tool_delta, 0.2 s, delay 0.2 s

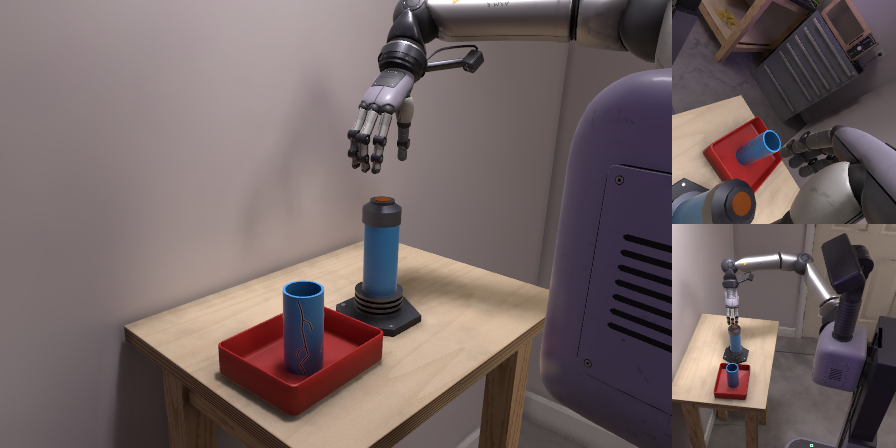R 70 149 731, 0 100 0, -54 0 -84, 73, tips 12 -4 104, 18 82 106, 3 82 105, -11 82 102. Base. Camera 380, 0 31 95, 100 -1 0

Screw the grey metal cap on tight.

R499500484500500500499t500500500i500500500m500500501r500500500 B500500500
